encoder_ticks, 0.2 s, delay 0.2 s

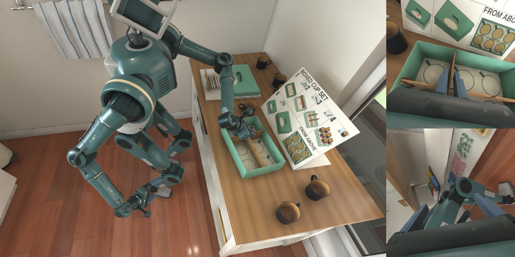R joints -47 22 20 80 -71 72 -46, 105 -315 608, 40 77 -50, -17 -47 -86, 110. L joints 79 -5 -106 75 -141 92 116, 544 -31 845, 65 33 -68, 45 -89 1, 14. Torso joints 363. Base. Camera 377 -660 1616, -13 61 -78, 98 20 0
1511,2303,2278,2960,1239,2873,1530,110,2950,1991,848,2902,446,3096,3363,14,363,0,0,2048

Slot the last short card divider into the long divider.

1511,2303,2278,2960,1239,2872,1530,110,2992,2020,874,2962,470,3124,3342,14,363,0,0,2048
